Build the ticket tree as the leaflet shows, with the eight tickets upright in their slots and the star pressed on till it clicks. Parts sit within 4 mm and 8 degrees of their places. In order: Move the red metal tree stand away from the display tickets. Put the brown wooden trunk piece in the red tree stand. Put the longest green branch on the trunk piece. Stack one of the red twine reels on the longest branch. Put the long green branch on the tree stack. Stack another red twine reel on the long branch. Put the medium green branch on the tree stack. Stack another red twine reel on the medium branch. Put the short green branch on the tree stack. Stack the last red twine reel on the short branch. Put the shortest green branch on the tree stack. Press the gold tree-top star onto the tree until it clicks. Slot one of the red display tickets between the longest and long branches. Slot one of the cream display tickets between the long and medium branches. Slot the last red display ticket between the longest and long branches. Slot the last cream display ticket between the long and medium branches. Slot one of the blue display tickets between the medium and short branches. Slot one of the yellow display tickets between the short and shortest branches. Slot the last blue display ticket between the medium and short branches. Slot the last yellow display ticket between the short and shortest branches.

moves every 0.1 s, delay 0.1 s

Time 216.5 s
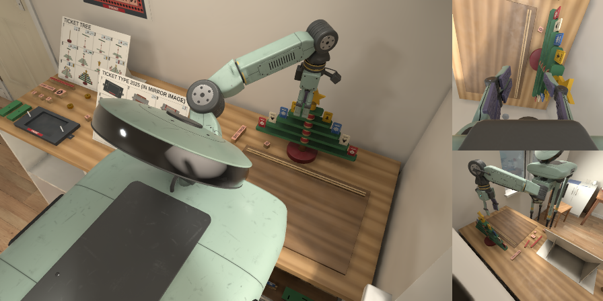C548 R555676462496600502529499596071e476649431

R445500515500493501533
R450499515500494501536
R458499513500495501500
R471500509
R488500504
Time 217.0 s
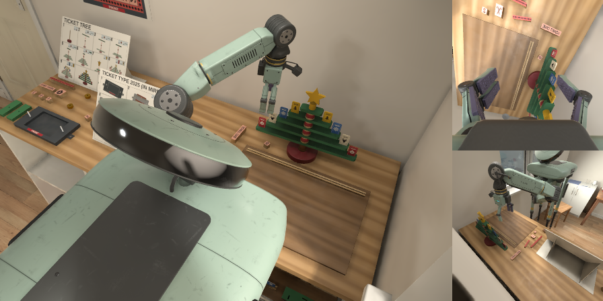C548 R529676469496600502519499598115e458650427

R498500501
hold
R500501500500499501500
hold
hold
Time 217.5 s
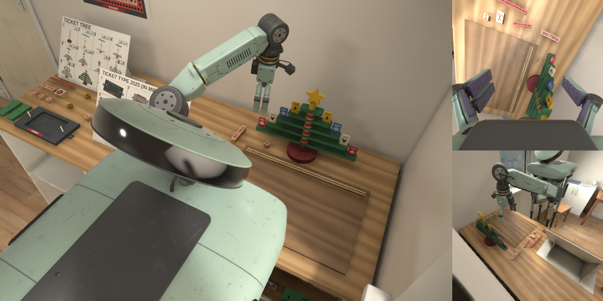C548 R527676469495600502518499598120e458650427

hold
hold
hold
hold
hold
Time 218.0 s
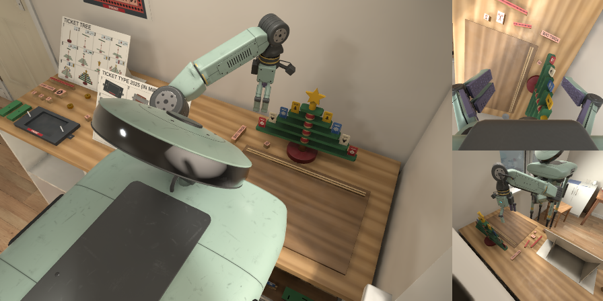C548 R527676469495600502518499598120e458650427

hold
hold
hold
